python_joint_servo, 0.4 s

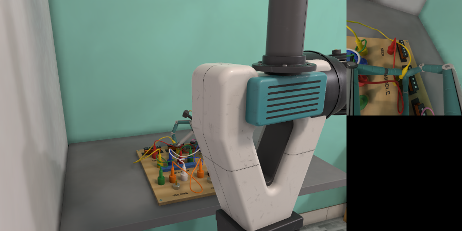R joints 82 60 -110 118 37 -26 133, 630 -112 33, 52 51 -68, 70 -71 0, 5, tips 0 -12 165, 5 6 165, -4 6 165. Torso joints 333. Base. Camera -316 320 516, 86 -40 -31, -43 -90 -1
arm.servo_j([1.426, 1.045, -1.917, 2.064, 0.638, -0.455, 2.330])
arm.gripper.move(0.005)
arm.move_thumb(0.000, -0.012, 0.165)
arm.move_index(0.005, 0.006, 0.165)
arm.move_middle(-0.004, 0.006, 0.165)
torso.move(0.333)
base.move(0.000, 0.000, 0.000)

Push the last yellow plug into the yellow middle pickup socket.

arm.servo_j([1.502, 1.049, -1.964, 2.094, 0.744, -0.509, 2.271])
arm.gripper.move(0.001)
arm.move_thumb(0.000, 0.003, 0.157)
arm.move_index(-0.007, -0.004, 0.156)
arm.move_middle(0.009, -0.005, 0.155)
